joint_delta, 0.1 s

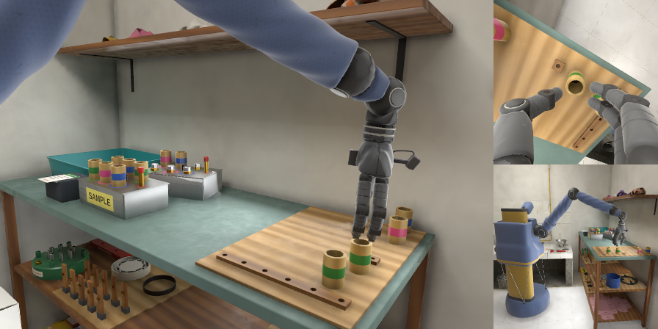R joints 10 141 -97 76 -7 66 -59, -36 -1090 114, 5 5 -100, -73 68 0, 47, tips 0 -35 177, 15 34 179, -15 34 178. Torso joints 389. Base. Camera -521 -526 372, 85 -49 -19, -49 -87 2

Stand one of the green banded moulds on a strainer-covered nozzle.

R456525522559467398490501t500500500i500500500m500500500 T501 B500500500
